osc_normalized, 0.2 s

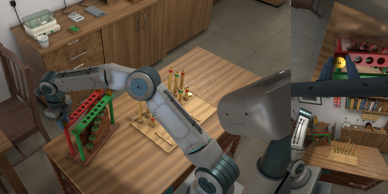R 671 184 236, 0 0 -100, 38 -92 0, 26. Base. Camera -95 516 1119, 49 -53 -69, -74 -68 0

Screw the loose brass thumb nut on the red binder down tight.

[-0.002, -0.001, -0.002, 0.002, 0.001, -0.247, 1.00, 0.000, 0.000, 0.000]
